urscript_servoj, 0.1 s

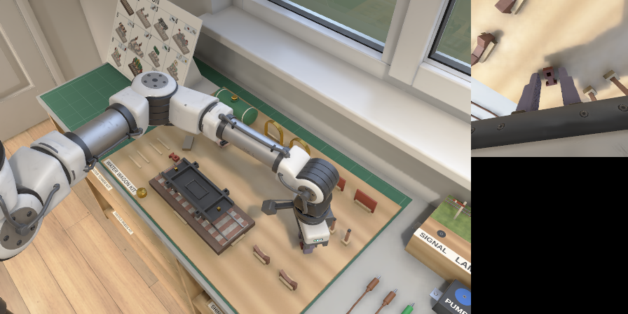R joints -14 82 99 100 -80 -82 -45, 645 -301 31, 0 0 -100, 68 74 0, 28. Torso joints 645. Base. Camera 236 -476 817, 49 44 -75, 62 -78 -5
servoj([-0.2456, 1.4318, 1.7358, 1.7463, -1.4027, -1.4346, -0.7822])
rq_move(190)
set_torso([0.645])
set_base([0.000, 0.000, 0.0000])

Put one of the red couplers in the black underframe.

servoj([-0.2441, 1.4229, 1.7431, 1.7410, -1.3929, -1.4292, -0.7854])
